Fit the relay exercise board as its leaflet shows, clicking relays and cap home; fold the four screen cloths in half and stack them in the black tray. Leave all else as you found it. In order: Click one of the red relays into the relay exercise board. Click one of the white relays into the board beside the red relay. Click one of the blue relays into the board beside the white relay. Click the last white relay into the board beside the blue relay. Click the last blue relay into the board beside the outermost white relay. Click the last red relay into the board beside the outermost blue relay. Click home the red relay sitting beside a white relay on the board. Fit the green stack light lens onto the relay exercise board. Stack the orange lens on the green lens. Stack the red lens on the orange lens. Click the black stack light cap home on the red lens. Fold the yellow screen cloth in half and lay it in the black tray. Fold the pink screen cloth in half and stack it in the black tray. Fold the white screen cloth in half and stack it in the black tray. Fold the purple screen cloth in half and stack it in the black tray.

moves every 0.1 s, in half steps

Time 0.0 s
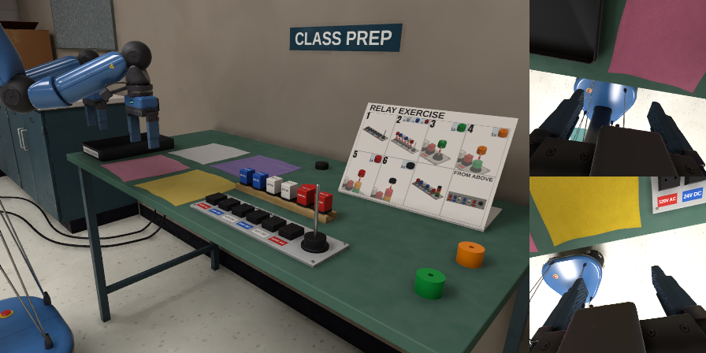C518 R419562518500600500569500427094e343527514 L350568608500600500569500427094e272525596

hold
R493502507 L493500503500504498500
R483506515 L482504509501510494500
R470510527 L466506516500516490500
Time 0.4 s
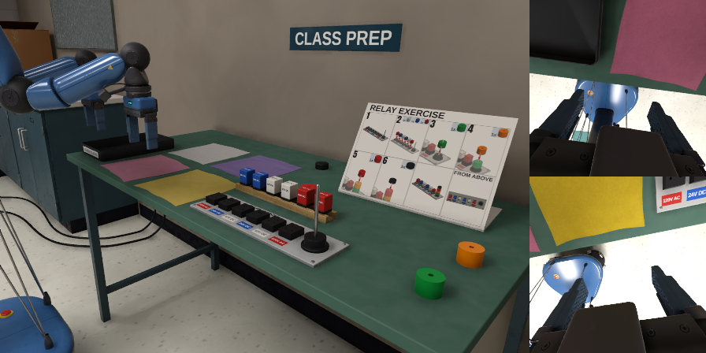C518 R416563521500600500569500427094e341527514 L347568610503600500565498424094e270526596

R458514536 L453508521501522486500
R451516543 L446510524501526484500
R450516545 L446510524502526482500
R452514543 L448510524504526482500
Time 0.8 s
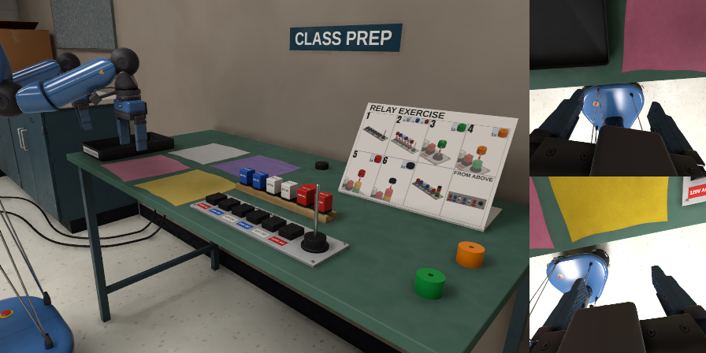C518 R406566530500600500569500427094e332530516 L336570615516599499548492413094e254531595

R452512543 L449512522503526484500
R452508545 L449512522501528484500
R454506548 L449510522502528482500
R454504548 L449510522504526482500
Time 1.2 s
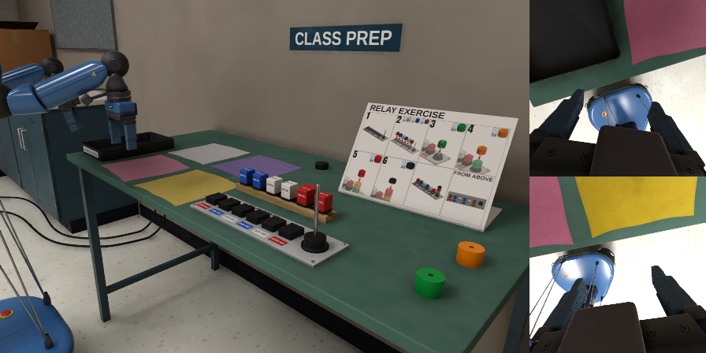C518 R395568540500600499569500427094e323532516 L325573620528596496527488405094e238533591

R452504547 L449510522503526484500
R451504549 L447510522501526484500
R453504550 L447510522501526484500
R454504548 L447510522503526484500
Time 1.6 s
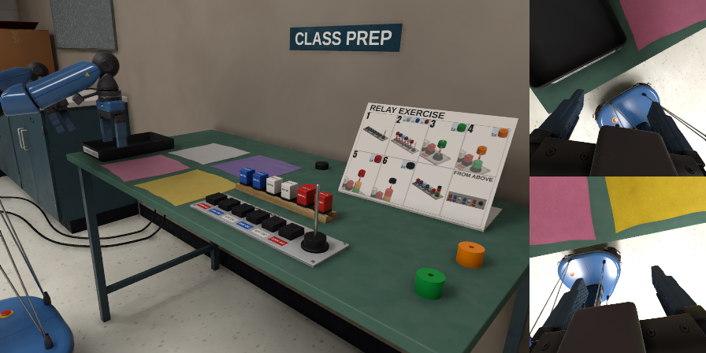C518 R385569551500600499569499427094e317532516 L313575625539592491506487401094e227532584

R454504546 L449510522504528482500
R452504547 L447510522502528482500
R452504547 L447510522501526484500
R454504548 L447510522503526484500
